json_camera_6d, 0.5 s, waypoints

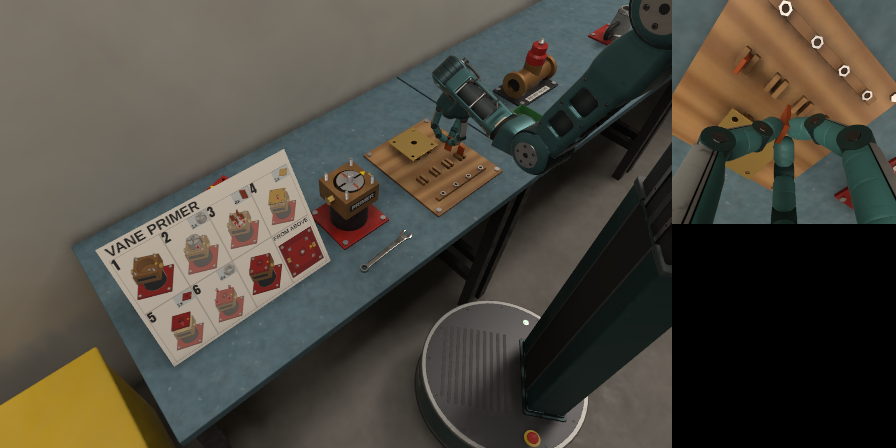R 301 -228 1243, 2 62 79, -64 61 -47, 6, tips 0 -10 153, 10 6 150, -10 6 152. Base. Camera 950, -2 -62 -78
{"arm": {"position": [0.301, -0.228, 1.243], "rotation": [0.772, 0.492, -0.403, -0.636, 0.614, -0.468], "gripper": 0.006, "thumb": [0.000, -0.010, 0.153], "index": [0.010, 0.006, 0.150], "middle": [-0.010, 0.006, 0.152]}, "base": [0.000, 0.000, 0.000]}

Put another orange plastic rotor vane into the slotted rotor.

{"arm": {"position": [0.242, -0.237, 1.173], "rotation": [0.949, 0.237, -0.207, -0.315, 0.747, -0.586], "gripper": 0.000, "thumb": [0.000, -0.001, 0.148], "index": [0.006, 0.002, 0.148], "middle": [-0.002, -0.001, 0.147]}, "base": [0.000, 0.000, 0.000]}
